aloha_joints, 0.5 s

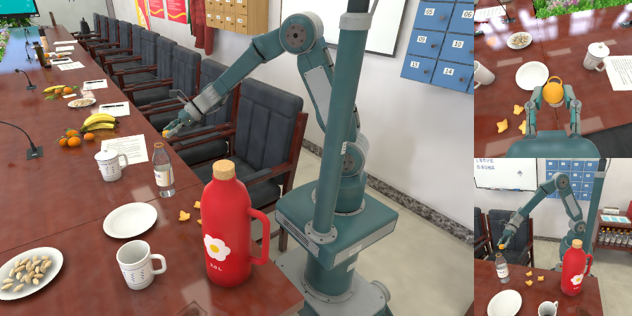R joints -31 21 111 88 40 61, 444 404 254, 15 83 -53, 98 -17 0, 31. Base. Camera -476 666 694, 74 -43 -51, -51 -86 -2
[-0.539, 0.371, 1.933, 1.533, 0.694, 1.068, 0.45, 0.000, 0.000, 0.000]

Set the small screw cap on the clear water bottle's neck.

[-0.553, 0.468, 1.938, 1.871, 0.815, 0.758, 0.31, 0.000, 0.000, 0.000]
